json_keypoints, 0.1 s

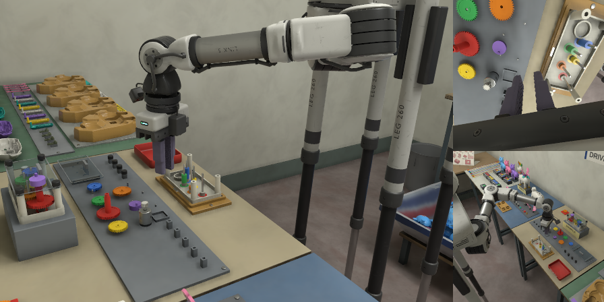R 704 35 89, 0 0 -100, -88 -47 1, 18. Base. Camera 1036 792 457, -50 -78 -38, -85 53 3
{"arm": {"points": [704.9, 35.2, 209.3, 721.0, 43.6, 89.2, 687.9, 25.8, 89.4]}, "base": [0.0, 0.0, 0.000]}

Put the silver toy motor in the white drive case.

{"arm": {"points": [741.7, 64.9, 200.4, 756.1, 78.4, 80.5, 728.9, 52.4, 80.2]}}
